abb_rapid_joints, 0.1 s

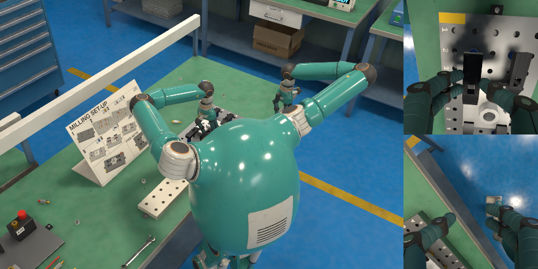R joints 66 113 -68 132 101 -71 -144, 281 -399 159, 1 1 -100, -100 0 -1, 42, tips 0 -30 146, 12 28 146, -12 29 147. L joints 95 24 -81 93 -88 80 117, 378 -69 106, -3 -4 -100, 88 48 -5, 20, tips 0 20 145, 12 -17 146, -12 -17 146. Torso joints 489. Base. Camera -839 592 1311, 67 -35 -66, -45 -89 1
T_ROB_R: MoveAbsJ [66.2,112.9,-68.0,132.2,100.9,-71.1,-143.9], vmax, fine, tool0;
T_ROB_R: g_MoveTo 41.5;
T_ROB_R: Set_thumb [0.0,-30.1,145.6];
T_ROB_R: Set_index [11.5,28.4,146.3];
T_ROB_R: Set_middle [-11.5,28.7,146.7];
T_ROB_L: MoveAbsJ [94.9,23.7,-80.5,92.8,-88.2,80.1,116.6], vmax, fine, tool0;
T_ROB_L: g_MoveTo 19.6;
T_ROB_L: Set_thumb [0.0,19.6,144.9];
T_ROB_L: Set_index [11.5,-17.0,146.4];
T_ROB_L: Set_middle [-11.5,-17.2,146.3];
Set_torso [489.1];
Set_base [0.0,0.0,0.0];

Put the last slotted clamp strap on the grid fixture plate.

T_ROB_R: Set_thumb [0.0,-29.5,145.5];
T_ROB_R: Set_index [11.5,28.5,146.2];
T_ROB_R: Set_middle [-11.5,29.3,146.6];
T_ROB_L: MoveAbsJ [94.5,23.7,-80.8,92.9,-88.5,79.8,116.6], vmax, fine, tool0;
T_ROB_L: g_MoveTo 4.6;
T_ROB_L: Set_thumb [0.0,3.9,138.9];
T_ROB_L: Set_index [11.5,-4.3,141.6];
T_ROB_L: Set_middle [-11.5,-5.4,142.3];
Set_base [0.0,-0.2,0.0];
